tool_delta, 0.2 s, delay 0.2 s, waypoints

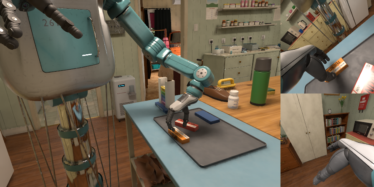R -140 -15 292, 65 71 -26, -38 0 -93, 96, tips 15 -12 123, 21 106 124, 4 106 125. L 132 358 659, -3 100 -1, 92 3 39, 46, tips 15 -16 125, 21 -77 126, 4 -77 125. Base. Camera 416, -2 30 95, 100 7 0

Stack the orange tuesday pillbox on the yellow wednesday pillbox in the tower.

R499500500 L500499512500499501501t500500500i500500500m500500500 B500500500
